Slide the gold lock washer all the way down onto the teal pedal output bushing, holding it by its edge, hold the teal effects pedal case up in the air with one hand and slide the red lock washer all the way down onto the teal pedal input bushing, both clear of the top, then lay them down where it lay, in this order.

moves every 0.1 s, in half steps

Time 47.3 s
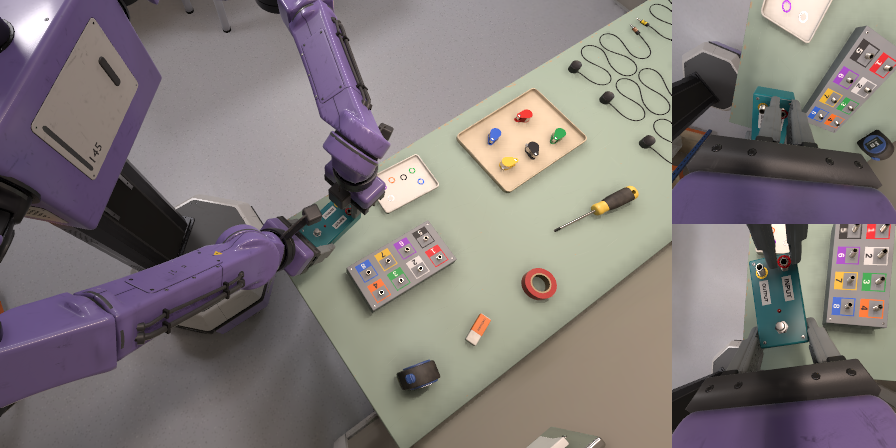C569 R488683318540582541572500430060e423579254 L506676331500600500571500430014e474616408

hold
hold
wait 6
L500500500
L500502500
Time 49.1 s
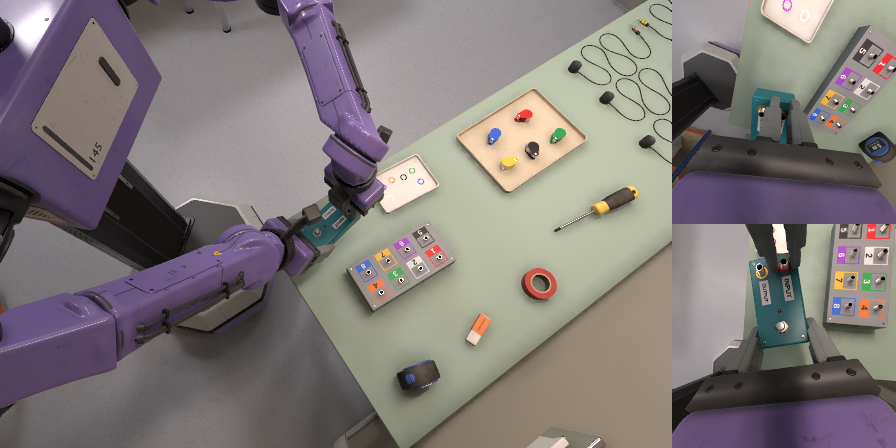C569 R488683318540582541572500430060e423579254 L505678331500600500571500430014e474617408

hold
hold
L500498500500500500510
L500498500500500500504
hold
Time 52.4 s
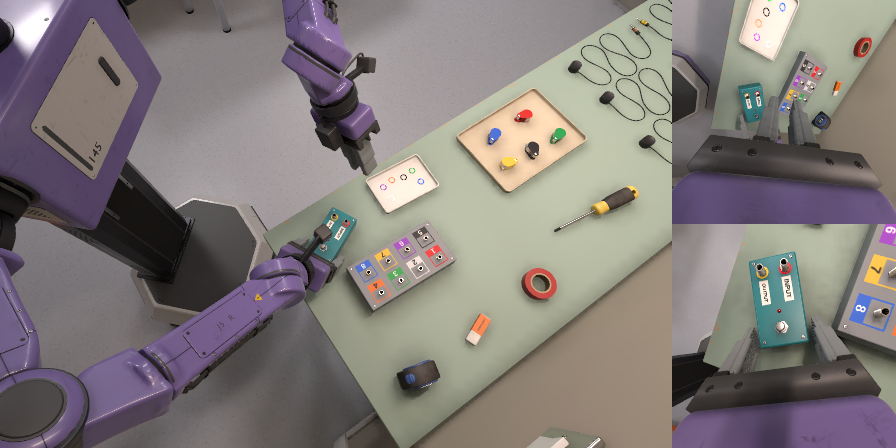C569 R491702317529582550587500451074e426606243 L510655341533591477568460438018e472612435

hold
hold
R493472490
R488442479
R485406472e444454469
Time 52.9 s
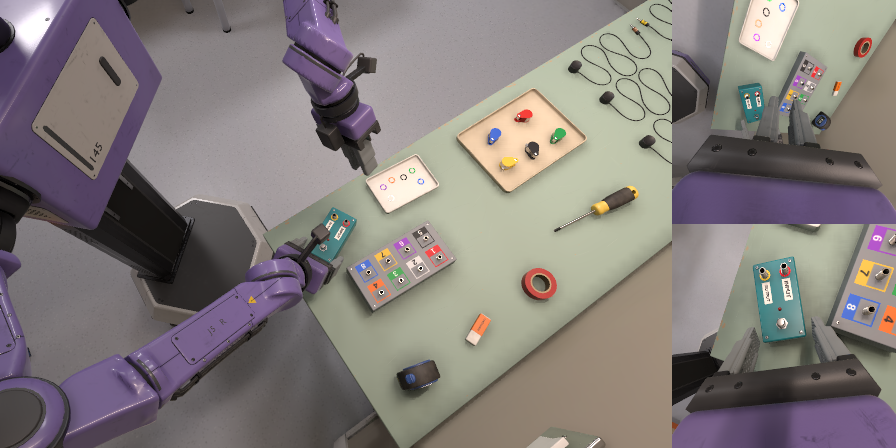C569 R490695315529582550587500451074e424604241 L510655341533591477568460438018e472612435

R483390473
R486390480
R490404487
R495430494
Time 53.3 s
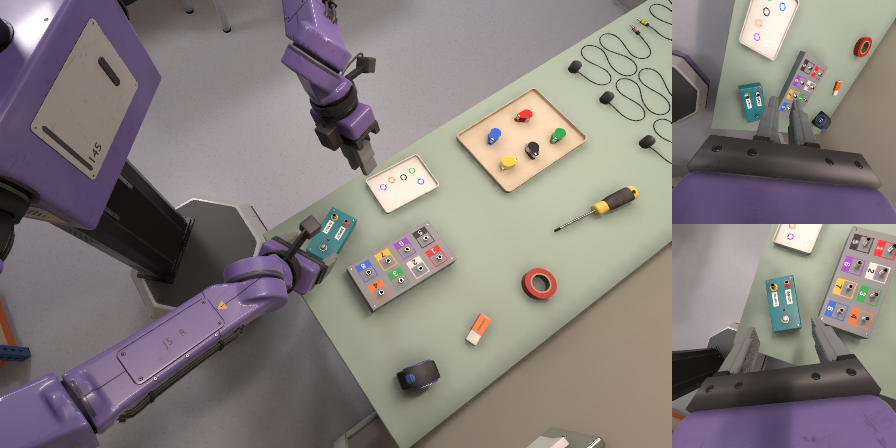C569 R487677311529581550587499451074e413597236 L510655341533591477568460438018e472612435

R497454495
hold
hold
R498500501
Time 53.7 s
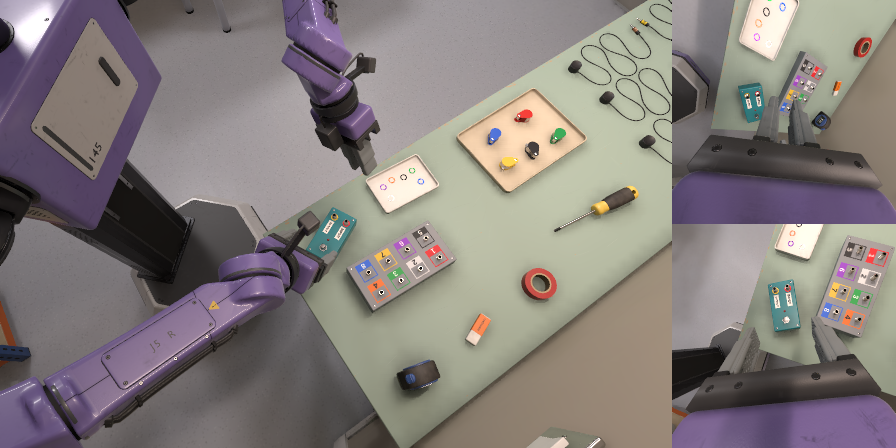C569 R487673310529582550587500451074e410595235 L510655341533591477568460438018e472612435

hold
hold
hold
hold
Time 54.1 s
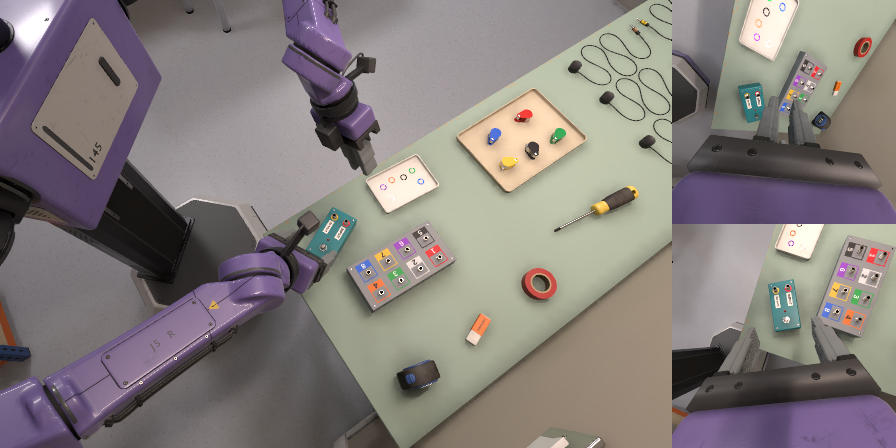C569 R487673310529582550587500451074e410595235 L510655341533591477568460438018e472612435

hold
hold
hold
hold
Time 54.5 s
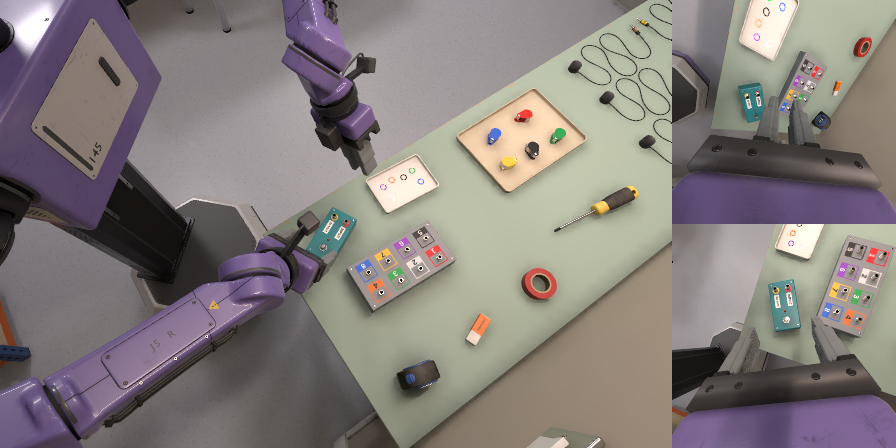C569 R487673310529582550587500451074e410595235 L510655341533591477568460438018e472612435

done
